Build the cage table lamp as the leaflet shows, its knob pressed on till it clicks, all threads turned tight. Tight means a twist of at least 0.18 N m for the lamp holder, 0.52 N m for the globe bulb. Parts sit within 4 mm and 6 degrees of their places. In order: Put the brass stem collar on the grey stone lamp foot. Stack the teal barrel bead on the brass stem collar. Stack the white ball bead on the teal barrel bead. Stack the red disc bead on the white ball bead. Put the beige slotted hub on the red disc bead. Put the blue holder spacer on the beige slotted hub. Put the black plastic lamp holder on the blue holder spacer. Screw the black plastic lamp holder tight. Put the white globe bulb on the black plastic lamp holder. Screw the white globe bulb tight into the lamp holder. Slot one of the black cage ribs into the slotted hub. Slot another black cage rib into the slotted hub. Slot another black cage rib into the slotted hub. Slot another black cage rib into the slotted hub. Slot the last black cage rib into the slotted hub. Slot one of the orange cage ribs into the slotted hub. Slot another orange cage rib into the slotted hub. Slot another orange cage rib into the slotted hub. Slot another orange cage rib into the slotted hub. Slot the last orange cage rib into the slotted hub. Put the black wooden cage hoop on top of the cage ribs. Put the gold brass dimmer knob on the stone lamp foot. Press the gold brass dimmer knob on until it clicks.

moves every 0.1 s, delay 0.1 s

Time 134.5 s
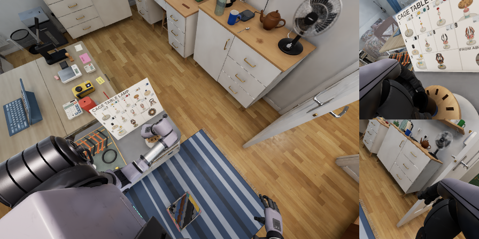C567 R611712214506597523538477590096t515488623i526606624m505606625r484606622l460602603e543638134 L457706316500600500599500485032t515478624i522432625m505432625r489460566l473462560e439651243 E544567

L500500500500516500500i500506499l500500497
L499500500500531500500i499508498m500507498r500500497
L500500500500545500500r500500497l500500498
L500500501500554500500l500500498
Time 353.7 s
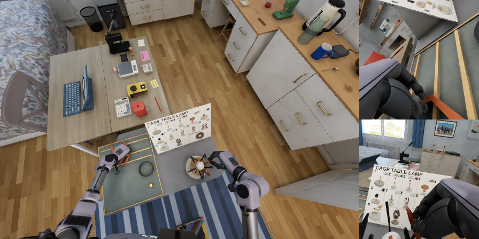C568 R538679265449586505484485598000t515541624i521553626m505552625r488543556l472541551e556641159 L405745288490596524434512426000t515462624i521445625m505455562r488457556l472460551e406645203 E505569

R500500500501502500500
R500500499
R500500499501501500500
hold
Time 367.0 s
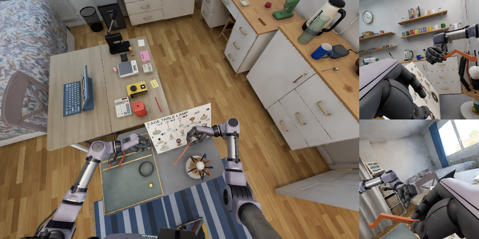C568 R512679288434539436426475562000t515539623i521553625m505553624r488543556l472540551e554649228 L450690284563577490435544438006t515468624i522439625m505457574r489460566l473462560e395639201 E505569

L459528496505492516500
L460529497506492516500
L460529497506493517500
L461530497505493517500
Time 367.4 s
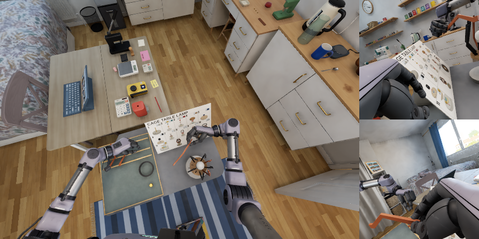C568 R512679288434539436426475562000t515539623i521553625m505553624r488543556l472540551e554649228 L432703283543590502433533433006t515468624i522439625m505457574r489460566l473462560e387633196 E505569

L462532497506493517500
L463533497507493518500
L464535498507493518500
L466536499507493518500
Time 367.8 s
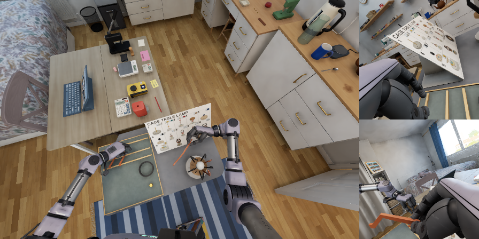C568 R512679288434539436426475562000t515539623i521553625m505553624r488543556l472540551e554649228 L414717282518597514433522429006t515468624i522439625m505457574r489460566l473462560e387632193 E505569

L471536501506494518500
L477536501506495517500
L486530503504496511500
L492524503502498506500
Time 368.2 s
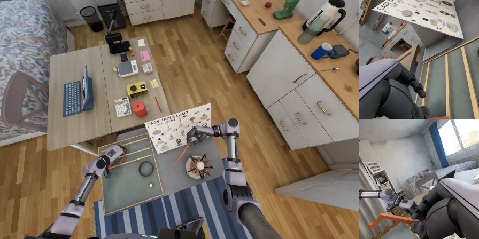C568 R512679288434539436426475562000t515539623i521553625m505553624r488543556l472540551e554649228 L402732283493597523435513426006t515468624i522439625m505457574r489460566l473462560e395637192 E505569

L497514503501499503500
hold
hold
hold
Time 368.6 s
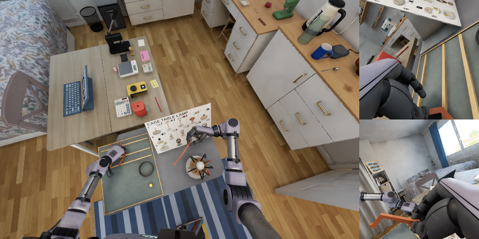C568 R512679288434539436426475562000t515539623i521553625m505553624r488543556l472540551e554649228 L400737284490596524435512425006t515468624i522439625m505457574r489460566l473462560e399640195 E505569

L498502500500502500500
L497505500500505500500
L495508500500507500500
L495510500500508500500
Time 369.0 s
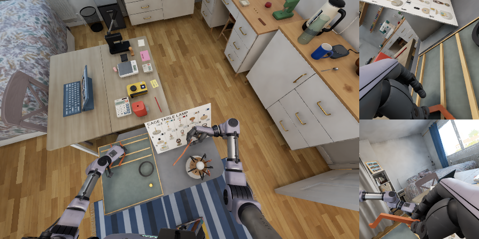C568 R512679288434539436426475562000t515539623i521553625m505553624r488543556l472540551e554649228 L399738284491596525432512428006t515468624i522439625m505457574r489460566l473462560e398640197 E505569

L495511502500506500500
L496512503500505499500
L498510502
L499508502t500499500i500501500
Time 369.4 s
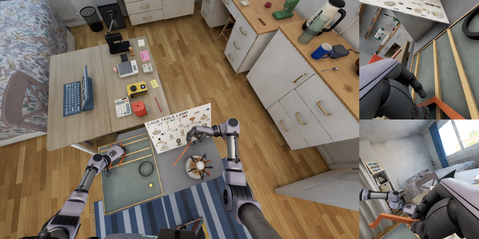C568 R512679288434539436426475562000t515539623i521553625m505553624r488543556l472540551e554649228 L397743285493596526426512434006t515468624i522439625m505457574r489460566l473462560e397641204 E505569

Lt500496500i500504500
hold
Lt500496500i500505500
Lt500496500i500505500
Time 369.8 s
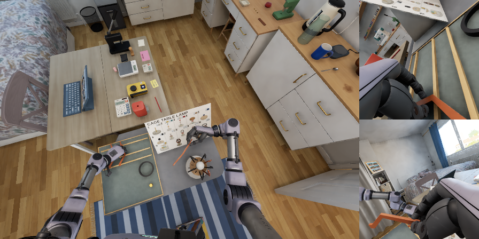C568 R512679288434539436426475562000t515539623i521553625m505553624r488543556l472540551e554649228 L397745285494596526426512434001t515465624i521442626m505457574r489460566l473462560e398642207 E505569

Lt500499499i500502499
Lt501494498i500506497m500500499r500500498l500500499
Lt501489496i499510495m500500497r500500497l500500497
Lt501488496i499511495
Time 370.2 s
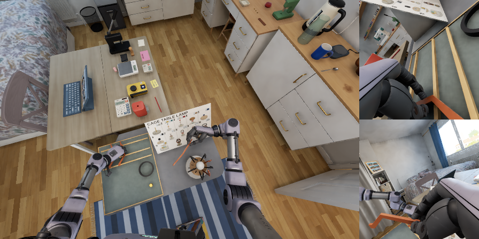C568 R512679288434539436426475562000t515539623i521553625m505553624r488543556l472540551e554649228 L397745285493596525426512434000t515465624i521444625m505457573r489460565l473462559e398641206 E505569

Lm500500497r500500497
L500501500t503489496i499510496m500500497r500500497l500500498
Lt504489497m500500497l500500498
Lm500500497r500500497l500500498
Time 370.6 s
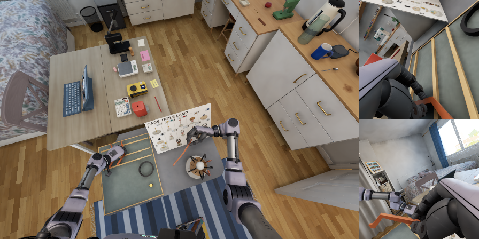C568 R512679288434539436426475562000t515539623i521553625m505553624r488543556l472540551e554649228 L397745285493596526426512434000t514463623i521444625m505456569r489460561l473462556e398642207 E505569

Lm500500497l500500498
Lm500500497r500499497l500499498
R500498500 L500499500
R500489500 L500492500m500500497r500499498l500499498
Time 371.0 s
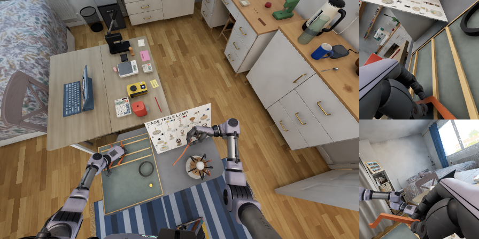C568 R512679288434539436426475562000t515539623i521553625m505553624r488543556l472540551e554649228 L397745285494596525426512434000t514464624i521444625m505456566r488459558l473462553e398642207 E505569

R500480500 L500485500
R500478500 L500482500
R500480499 L500481500m500499499r500499499l500499499
R500488499 L500484500
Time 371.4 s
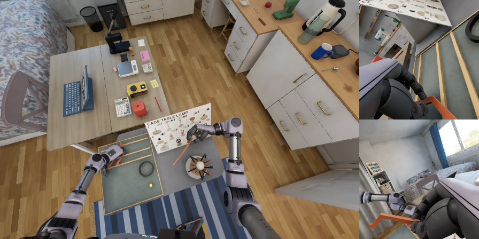C568 R512671288434539436426475562000t515539623i521553625m505553624r488543556l472540551e554649226 L397739285493597525426512434000t514464624i521444625m505456563r488459557l473461552e396640202 E505569

R500496500 L500488500
hold
L500498500
hold
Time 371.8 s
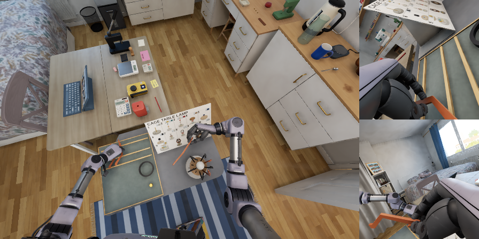C568 R512669288434539436426475562000t515539623i521553625m505553624r488543556l472540551e554649225 L397735285493596525426512434000t514464624i521444625m505455563r488458556l472460551e393638199 E505569

L500500500
B500500501
B496500508
B490499520
B483498535
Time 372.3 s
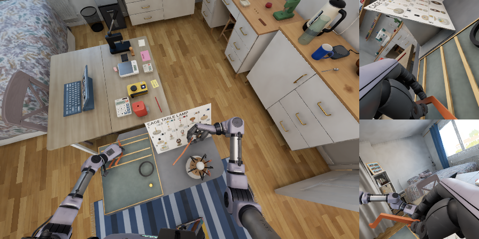C568 R512669288434539436425475561000t515539623i521553625m505553624r488543556l472540551e554649225 L397734285493596526426513434000t514463624i521444625m505455563r488458556l472460551e393638198 E505569

B478497548
B474494559
B470491566
B467491572
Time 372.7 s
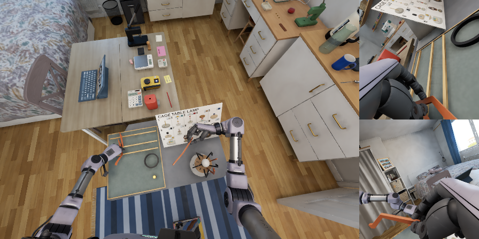C569 R515672283436539434424475560000t515539623i521553625m505553624r488543556l472540551e560652222 L401737277493597525428512432000t514463624i521444625m505455563r488458556l472460551e400640190 E505569

B466493574
B467494573
B469495567
B472496560
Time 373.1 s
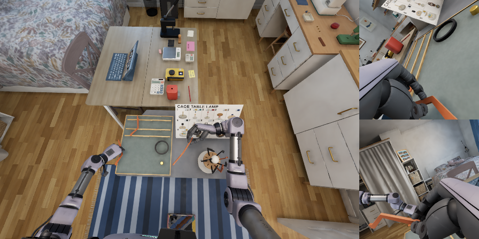C569 R515671285436539434423475559000t515539623i521553625m505553624r488543556l472540551e560651224 L401736278493597525428512432000t514463624i521444625m505455563r488458556l472460551e400639192 E505569

R501500500500501500500 B477497549
B484497536
B490498521
Lt504489496r500499500l500499499 B496500509
